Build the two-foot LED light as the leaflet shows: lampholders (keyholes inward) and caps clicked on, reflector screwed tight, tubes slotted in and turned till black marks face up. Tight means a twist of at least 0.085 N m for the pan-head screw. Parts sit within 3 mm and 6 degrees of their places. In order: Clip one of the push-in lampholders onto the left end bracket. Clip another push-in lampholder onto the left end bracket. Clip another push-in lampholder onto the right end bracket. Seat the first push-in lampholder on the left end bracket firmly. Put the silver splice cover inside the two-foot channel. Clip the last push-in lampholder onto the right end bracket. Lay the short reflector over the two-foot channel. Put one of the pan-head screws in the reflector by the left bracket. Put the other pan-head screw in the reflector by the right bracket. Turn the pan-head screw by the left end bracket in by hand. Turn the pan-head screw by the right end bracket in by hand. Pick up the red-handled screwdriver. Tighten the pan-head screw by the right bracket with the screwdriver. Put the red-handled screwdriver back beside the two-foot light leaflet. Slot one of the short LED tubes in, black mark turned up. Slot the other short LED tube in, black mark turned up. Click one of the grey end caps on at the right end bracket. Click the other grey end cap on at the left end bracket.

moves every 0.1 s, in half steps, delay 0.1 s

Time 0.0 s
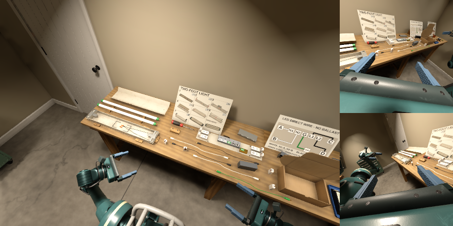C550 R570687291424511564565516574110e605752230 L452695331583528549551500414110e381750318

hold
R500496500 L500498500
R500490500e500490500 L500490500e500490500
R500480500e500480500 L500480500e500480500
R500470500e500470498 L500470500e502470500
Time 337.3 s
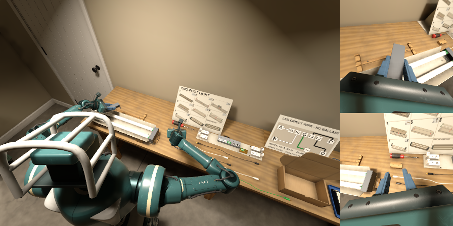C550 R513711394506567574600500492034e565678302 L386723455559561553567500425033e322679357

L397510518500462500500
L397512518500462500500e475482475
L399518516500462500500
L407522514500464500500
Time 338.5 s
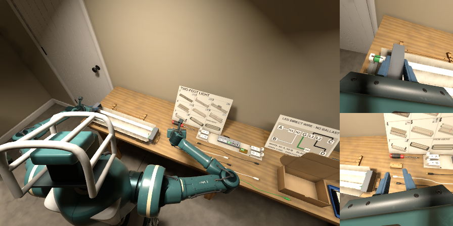C550 R513711394506567574600500492034e565678302 L348731461529561573593501463033e315677351

L427500525500502498500
L423502527
L439510519
L461520512500500500500
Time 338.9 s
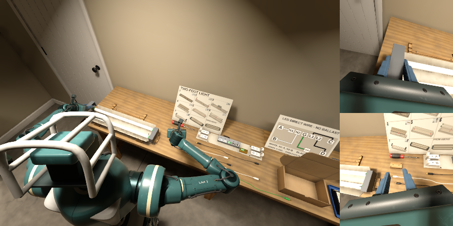C550 R513711394506567574600500492034e565678302 L334732465530561573593499462033e318681353

L482528507
L496532502
L500532500
L500530500
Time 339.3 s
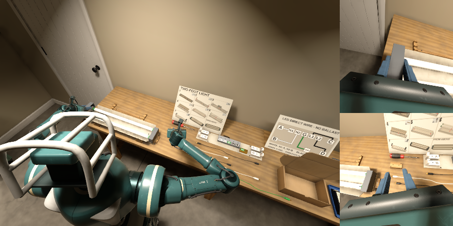C550 R513711394506567574600500492034e565678302 L331739466530562573593499462033e321685354

L500518500
hold
hold
hold
hold
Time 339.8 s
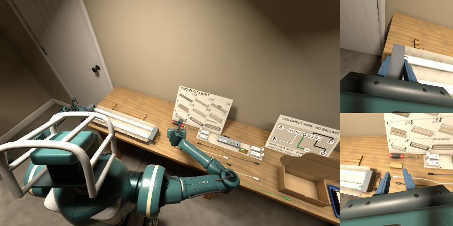C550 R513711394506567574600500492034e565678302 L331741466530562573593500462033e322686355

L500504500
L500508500
L500512500
L498512500
L500512500
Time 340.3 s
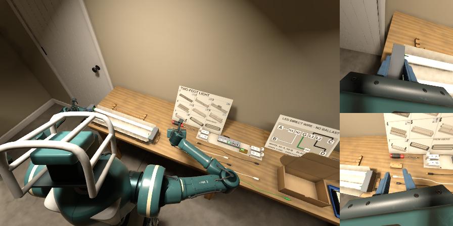C550 R513711394506567574600500492034e565678302 L331743466530562573593500462033e323687355

L500510500
L500510502
L500512500
L500514500
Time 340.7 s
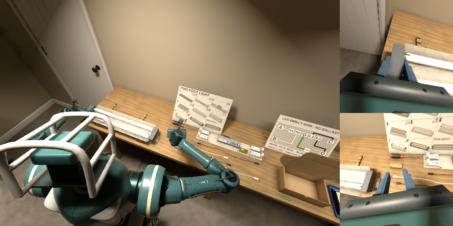C550 R513711394506567574600500492034e565678302 L331746466530562573593499462033e324689356

L500512500
L500512500
L500514500
L500518500
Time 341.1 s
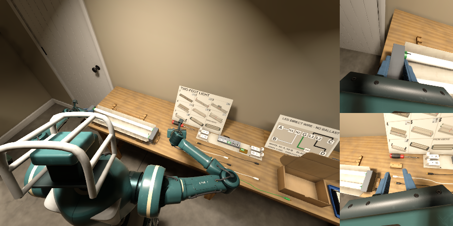C550 R513711394506567574600500492034e565678302 L331747466530561573593499462033e325690356

L500524500
L500528500
L498532500
L498538500
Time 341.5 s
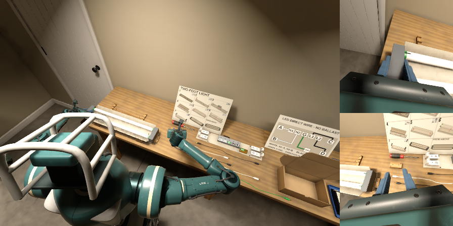C550 R513711393506567574600500492034e565678302 L331747466530561574593500462033e325691356

L498506504498500500500
L498506502
hold
hold
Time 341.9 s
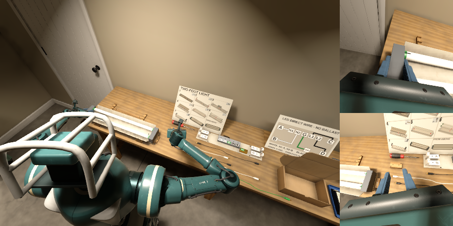C550 R513711394506567574600500492034e565678302 L331747466530560574593500462033e324690355

hold
hold
L498502502496500500500
L498496502
hold
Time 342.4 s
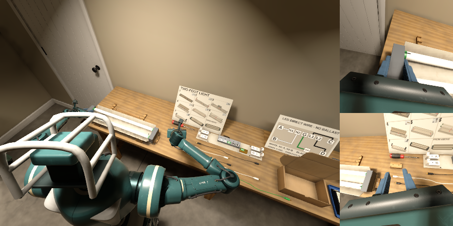C550 R513711394506567574600500492034e565678302 L331747466530561573593500462033e324690355

hold
hold
L498492502
hold
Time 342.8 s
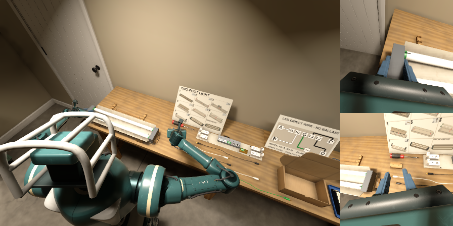C550 R513711394506567574600500492034e565678302 L331747466530561573593500462033e324690355

L498490502
hold
hold
L500498500500500500500
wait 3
L500500500500500500512
hold
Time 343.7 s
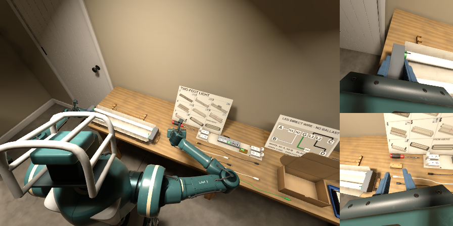C550 R513711394506567574600500492034e565678302 L331747466530561573593500462033e324690355

hold
hold
L498490496
L494462492498500498500
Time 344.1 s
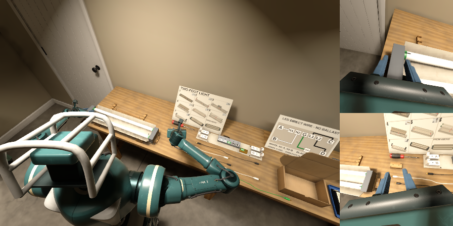C550 R513711394506567574600500492034e565678302 L331747466530561573593500462045e324689355

L489436479
L488422461
L487422441
L487436427
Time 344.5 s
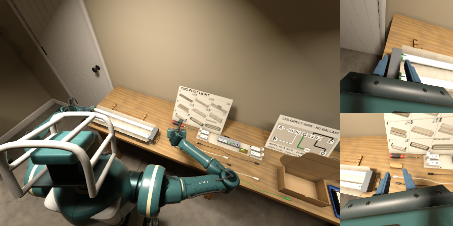C550 R513711394506567574600500492034e565678302 L329733460530561573593499463045e313679346

L489450427
L493466442
L496480462
L499492482
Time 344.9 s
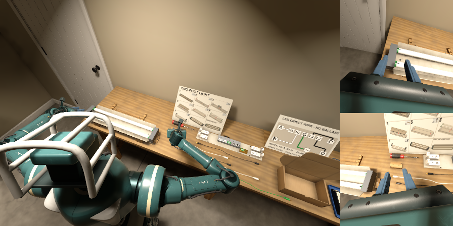C550 R513711394506567574600500492034e565678302 L327723447530561573593499463045e305671334

hold
hold
hold
hold
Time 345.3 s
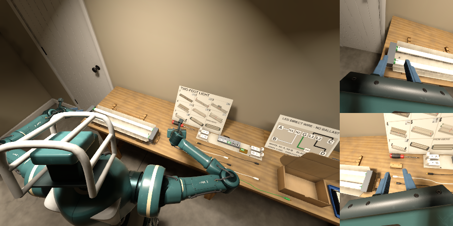C550 R513711394506567574600500492034e565678302 L327723445530561573593499462045e305671333

hold
hold
hold
hold
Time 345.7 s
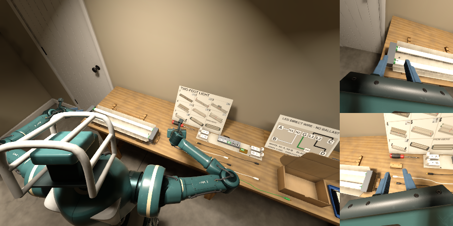C550 R513711394506567574600500492034e565678302 L327723445530561573593499462045e305671333

hold
